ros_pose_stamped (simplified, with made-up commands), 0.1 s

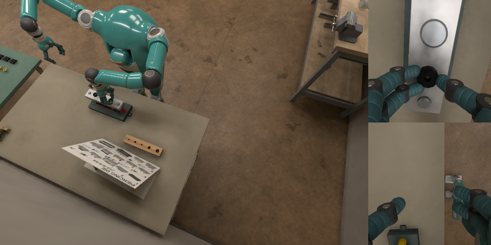R 290 -372 1069, 0 0 -100, -100 0 0, 62, tips 0 -40 145, 12 39 147, -12 39 147. L 410 59 997, 0 0 -100, -100 -5 0, 16, tips 0 16 144, 12 -19 146, -12 -14 145. Base. Camera 780 714 1983, -36 -17 -92, -37 93 -2
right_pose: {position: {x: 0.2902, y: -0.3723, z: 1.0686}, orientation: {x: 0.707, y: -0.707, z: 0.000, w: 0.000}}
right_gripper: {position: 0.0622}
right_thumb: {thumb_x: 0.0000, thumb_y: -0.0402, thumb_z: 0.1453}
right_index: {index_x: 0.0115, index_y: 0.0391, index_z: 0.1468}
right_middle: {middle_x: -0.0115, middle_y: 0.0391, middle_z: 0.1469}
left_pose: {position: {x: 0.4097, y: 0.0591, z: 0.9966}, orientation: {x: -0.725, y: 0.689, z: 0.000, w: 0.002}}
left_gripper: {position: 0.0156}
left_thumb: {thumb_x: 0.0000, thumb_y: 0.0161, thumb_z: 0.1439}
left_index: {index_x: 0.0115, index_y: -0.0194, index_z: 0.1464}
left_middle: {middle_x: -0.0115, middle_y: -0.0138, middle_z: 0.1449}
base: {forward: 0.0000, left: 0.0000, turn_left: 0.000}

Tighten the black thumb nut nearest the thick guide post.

right_pose: {position: {x: 0.2899, y: -0.3728, z: 1.0685}, orientation: {x: 0.707, y: -0.707, z: 0.000, w: 0.000}}
right_gripper: {position: 0.0627}
right_thumb: {thumb_x: 0.0000, thumb_y: -0.0399, thumb_z: 0.1454}
right_index: {index_x: 0.0115, index_y: 0.0395, index_z: 0.1468}
right_middle: {middle_x: -0.0115, middle_y: 0.0395, middle_z: 0.1469}
left_pose: {position: {x: 0.4088, y: 0.0571, z: 0.9975}, orientation: {x: -0.710, y: 0.705, z: 0.000, w: 0.002}}
left_gripper: {position: 0.0009}
left_thumb: {thumb_x: 0.0000, thumb_y: -0.0078, thumb_z: 0.1322}
left_index: {index_x: 0.0115, index_y: 0.0049, index_z: 0.1364}
left_middle: {middle_x: -0.0115, middle_y: 0.0008, middle_z: 0.1388}
base: {forward: -0.0001, left: 0.0001, turn_left: 0.000}
